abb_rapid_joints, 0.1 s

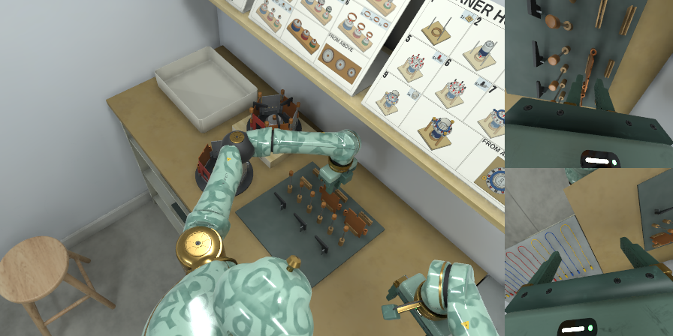R joints 134 28 -94 104 -95 116 -142, 402 -89 323, 0 0 -100, 0 100 0, 110. L joints 101 55 -92 86 126 -109 -13, 540 356 128, 0 0 -100, 98 18 0, 23. Torso joints 301. Base. Camera 21 -150 1169, 25 53 -81, 90 -45 -1
T_ROB_R: MoveAbsJ [133.5,27.8,-94.0,104.4,-95.5,115.8,-141.8], vmax, fine, tool0;
T_ROB_R: g_MoveTo 110.0;
T_ROB_L: MoveAbsJ [100.6,54.9,-91.7,86.0,126.2,-109.1,-13.2], vmax, fine, tool0;
T_ROB_L: g_MoveTo 23.0;
Set_torso [301.2];
Set_base [0.0,0.0,0.0];

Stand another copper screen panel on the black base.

T_ROB_L: MoveAbsJ [98.7,54.4,-91.7,85.3,124.5,-107.5,-14.2], vmax, fine, tool0;
Set_base [0.1,-0.1,0.0];
